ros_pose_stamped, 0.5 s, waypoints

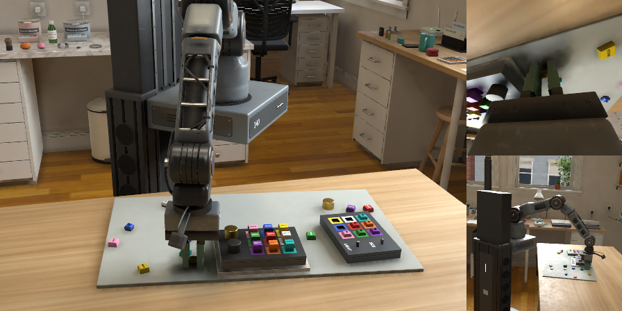R 242 -502 827, 0 0 -100, -91 -42 0, 14. Base. Camera 664 -1268 1392, -38 84 -38, 91 41 1
pose: {position: {x: 0.2419, y: -0.5018, z: 0.8269}, orientation: {x: -0.844, y: 0.537, z: 0.002, w: 0.000}}
gripper: {position: 0.0143}
base: {forward: 0.0000, left: 0.0000, turn_left: 0.000}

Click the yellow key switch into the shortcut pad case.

pose: {position: {x: 0.2766, y: -0.4624, z: 0.8982}, orientation: {x: -0.850, y: 0.526, z: 0.000, w: -0.001}}
gripper: {position: 0.0003}
